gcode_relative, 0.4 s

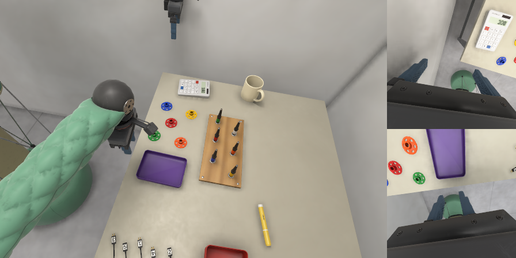R 742 -120 144, 0 0 -100, 0 -100 0, 36. L 811 436 200, 0 0 -100, 0 -100 0, 110. Camera 919 -429 728, 2 56 -83, 99 8 8

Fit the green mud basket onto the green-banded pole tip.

T1 G91 G1 X26.7 Y78.7 Z-43.9
T2 G91 G1 X0.4 Y0.0 Z-0.2
